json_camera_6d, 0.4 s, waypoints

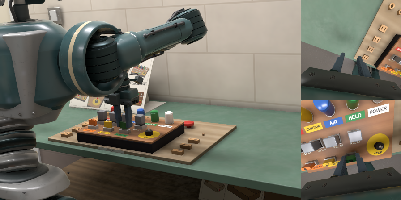R -88 79 1467, 9 96 26, 83 7 -55, 29. L -396 -29 1670, 9 96 25, 91 2 -40, 38. Base. Camera 530, -9 -96 -26
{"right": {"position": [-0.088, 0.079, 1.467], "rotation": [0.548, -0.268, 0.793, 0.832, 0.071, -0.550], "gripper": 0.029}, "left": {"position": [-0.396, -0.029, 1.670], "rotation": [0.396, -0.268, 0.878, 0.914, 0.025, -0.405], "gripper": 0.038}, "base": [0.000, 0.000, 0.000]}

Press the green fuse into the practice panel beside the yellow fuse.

{"right": {"position": [-0.087, 0.094, 1.469], "rotation": [0.548, -0.266, 0.793, 0.831, 0.071, -0.551], "gripper": 0.023}, "left": {"position": [-0.395, -0.029, 1.671], "rotation": [0.396, -0.267, 0.878, 0.914, 0.025, -0.405], "gripper": 0.038}, "base": [0.000, 0.000, 0.000]}
